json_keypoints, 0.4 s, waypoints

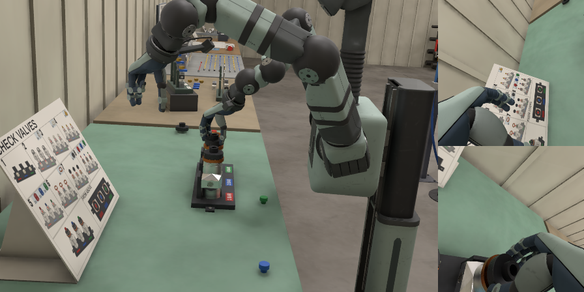R 405 -18 143, 0 0 -100, 86 -51 0, 45, tips 13 9 104, 17 66 105, 3 68 105, -10 62 102. L 504 349 315, -1 0 -100, -82 57 1, 66, tips 13 0 105, 20 -79 106, 5 -78 106, -8 -34 55. Base. Camera 257 1372 547, 9 -95 -29, -99 -11 5
{"right": {"points": [405.3, -17.6, 262.9, 377.4, -1.0, 142.8, 433.5, -34.6, 143.0], "thumb": [12.7, 9.0, 104.4], "index": [16.7, 66.4, 105.5], "middle": [3.2, 67.5, 104.8], "ring": [-10.1, 61.9, 102.0]}, "left": {"points": [505.0, 348.1, 434.8, 468.3, 372.9, 315.2, 539.3, 324.2, 314.3], "thumb": [12.7, 0.3, 104.7], "index": [20.1, -78.7, 105.6], "middle": [5.1, -78.2, 105.7], "ring": [-8.2, -33.8, 55.3]}, "base": [0.0, 0.0, 0.000]}

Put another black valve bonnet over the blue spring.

{"right": {"points": [405.7, -17.7, 263.2, 382.8, 6.4, 143.1, 429.3, -42.2, 143.4], "thumb": [12.5, 8.0, 104.4], "index": [16.8, 67.5, 105.4], "middle": [3.2, 68.6, 104.8], "ring": [-10.2, 63.1, 102.1]}, "left": {"points": [505.0, 347.8, 434.9, 468.4, 372.6, 315.4, 539.2, 324.0, 314.4], "thumb": [12.8, 0.1, 104.8], "index": [20.1, -78.8, 105.6], "middle": [5.1, -78.3, 105.7], "ring": [-8.2, -33.6, 55.2]}}
